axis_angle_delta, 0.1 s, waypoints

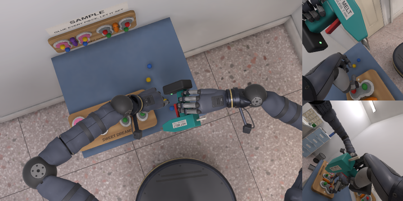R 450 12 998, 16 71 -69, -16 71 69, 22, tips 15 27 125, 21 64 125, 4 63 125, -12 61 122, -28 60 109. L 481 109 842, 0 0 -100, -22 98 0, 13, tips 17 -27 107, 17 -67 108, 6 -44 74, -10 -41 66, -21 -39 60. Base. Camera 318 136 2164, 14 -2 -99, -13 -99 0

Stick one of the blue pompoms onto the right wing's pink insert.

right position: -1.2 -4.9 1.6; rotation: -0.17 -0.07 0.98 0.9; gripper: 0.8; thumb: -0.1 3.4 -1.3; index: -0.1 -1.6 -0.6; middle: 0.0 -0.7 -0.3; ring: 0.1 -0.5 -0.2; little: 0.1 -0.2 -0.1
left position: -0.3 -6.0 -2.5; rotation: -0.47 -0.16 -0.87 0.6; thumb: 0.0 -0.1 0.0; index: 0.0 -0.1 0.0; middle: 0.0 0.0 0.0; ring: 0.0 0.0 0.0; little: 0.0 0.0 0.0
base: 0.0 0.0 0.0
